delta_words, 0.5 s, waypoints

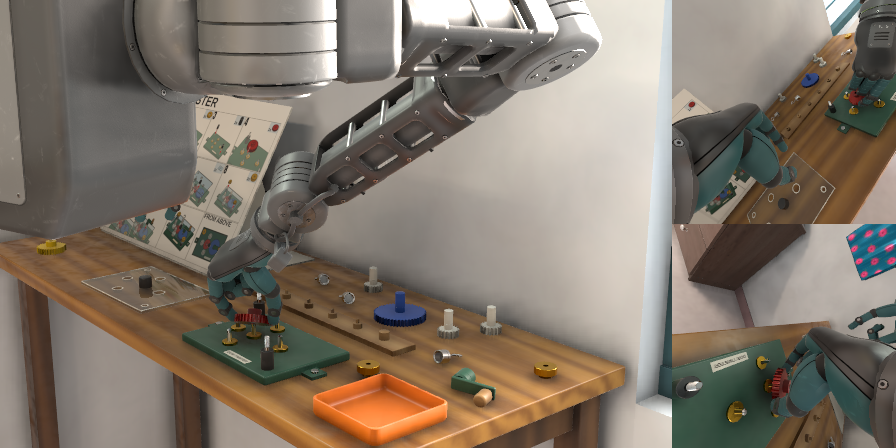R -114 435 1242, 16 91 38, -93 1 36, 27, tips 12 17 124, 15 73 125, 6 45 63, -10 43 56. L -262 335 1402, 0 100 0, -96 0 -27, 14, tips 15 -26 124, 15 -68 126, 6 -43 74, -10 -41 66. Base. Camera 1278, 0 24 97, 100 1 0

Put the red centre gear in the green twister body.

R down 14 near 1 tipaway 0 close 27t505519497i502483496m500500500r499500500 L right 0 close 1t500501500i500500500m500501499r500500500 B500500500
